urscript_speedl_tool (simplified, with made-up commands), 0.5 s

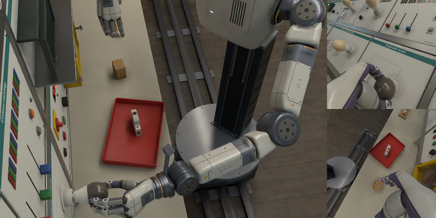R -151 976 1103, 11 88 46, 5 45 -89, 96, tips 15 -12 123, 21 106 124, 4 106 125, -13 107 122, -28 104 102. L -162 976 449, -98 16 14, 19 43 88, 51, tips 15 -14 124, 24 -79 126, 6 -79 125, -10 -42 56, -22 -41 51. Base. Camera 1225, 0 81 59, 100 0 0

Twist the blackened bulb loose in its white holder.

right: speedl(in_tool([0.000, 0.000, 0.000, 0.00, 0.00, 0.00]), a=5)
right: rq_move(0)
right: set_thumb([0.000, 0.000, 0.000])
right: set_index([0.000, 0.000, 0.000])
right: set_middle([0.000, 0.000, 0.000])
right: set_ring([0.000, 0.000, 0.000])
right: set_little([0.000, 0.000, 0.000])
left: speedl(in_tool([0.000, 0.000, 0.000, -0.01, 0.68, -1.84]), a=5)
left: rq_move(159)
left: set_thumb([0.000, 0.000, 0.000])
left: set_index([0.000, 0.000, 0.000])
left: set_middle([0.000, 0.000, 0.000])
left: set_ring([0.000, 0.000, 0.000])
left: set_little([0.000, 0.000, 0.000])
set_base([0.000, 0.000, 0.000])
